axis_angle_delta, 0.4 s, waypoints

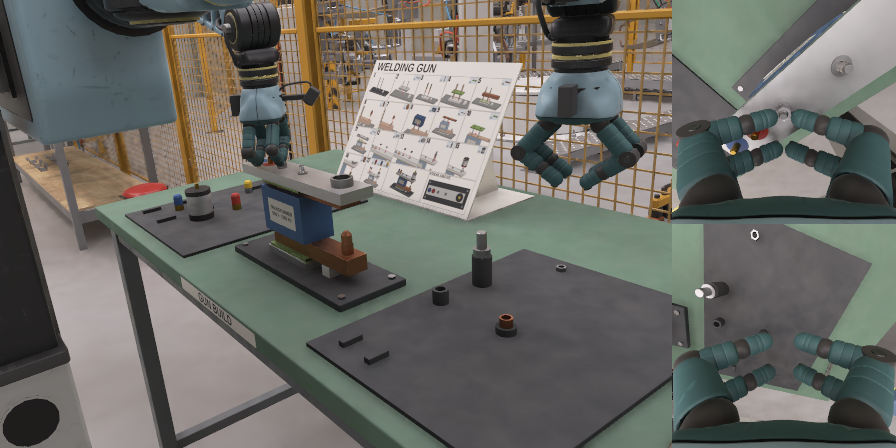R 461 -384 165, 0 0 -100, 32 -95 0, 18, tips 19 -17 109, 19 17 109, -19 17 109, -19 -16 109. L 318 70 147, 0 0 -100, -65 -76 0, 11, tips 19 14 108, 19 -13 108, -19 -9 108, -19 9 107. Base. Camera -129 -778 381, 52 79 -33, 81 -58 -9

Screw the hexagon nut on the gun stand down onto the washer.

right position: 0.0 -0.1 0.0; gripper: 1.8; thumb: 0.0 0.0 0.0; index: 0.0 0.0 0.0; middle: 0.0 0.0 0.0; ring: 0.0 0.0 0.0
left position: -0.2 -0.4 0.0; rotation: 0.01 0.01 1.00 12.5; gripper: 1.1; thumb: 0.0 0.0 0.1; index: 0.0 0.0 0.1; middle: 0.0 -0.5 0.1; ring: 0.0 0.3 0.0
base: 0.1 0.0 0.0
